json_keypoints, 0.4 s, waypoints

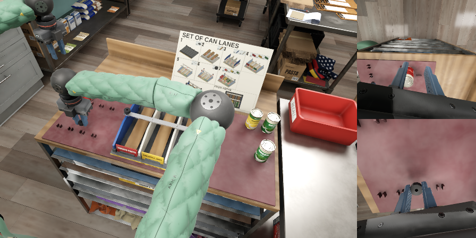R 532 297 50, 0 0 -100, 30 -95 0, 23. L 690 532 195, 0 0 -100, 100 4 0, 36. Camera 190 -282 756, 60 27 -75, 48 -87 7
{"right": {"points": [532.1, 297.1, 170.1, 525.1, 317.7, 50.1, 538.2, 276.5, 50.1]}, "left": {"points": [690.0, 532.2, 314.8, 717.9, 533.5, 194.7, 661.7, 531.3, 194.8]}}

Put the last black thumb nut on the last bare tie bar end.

{"right": {"points": [601.8, 183.3, 254.9, 598.3, 192.7, 134.9, 604.3, 173.6, 134.9]}, "left": {"points": [690.0, 531.3, 315.2, 717.8, 532.6, 195.2, 661.6, 530.4, 195.3]}}
